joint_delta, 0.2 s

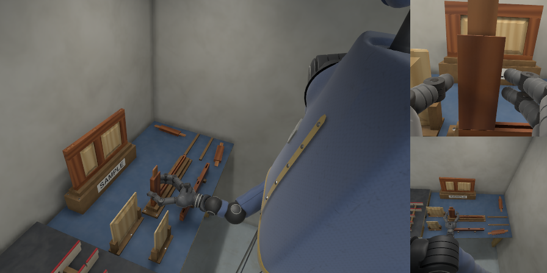R joints -16 32 -44 111 52 0 107, 588 -214 139, 100 -2 -1, -2 -100 -2, 73, tips 0 -49 176, 15 47 178, -15 47 178. Torso joints 930. Base. Camera 243 470 972, 19 -80 -58, -95 -30 11

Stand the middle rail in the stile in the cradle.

R493501499506503503496501t500499500i500500500m500501500 B500500500
